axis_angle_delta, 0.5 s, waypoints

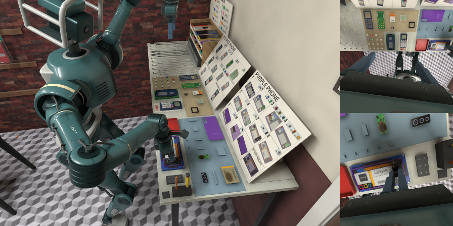R 423 -193 48, 24 6 -97, 21 -98 -1, 11. L 381 262 401, 0 0 -100, 0 -100 0, 110. Base. Camera 488 -760 776, -9 75 -65, 99 11 -2

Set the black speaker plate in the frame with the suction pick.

right position: 0.0 -0.2 -0.4; rotation: -0.99 0.11 0.00 1.0; gripper: 0.0
left position: 0.0 0.1 -0.1
base: 0.0 0.0 0.0
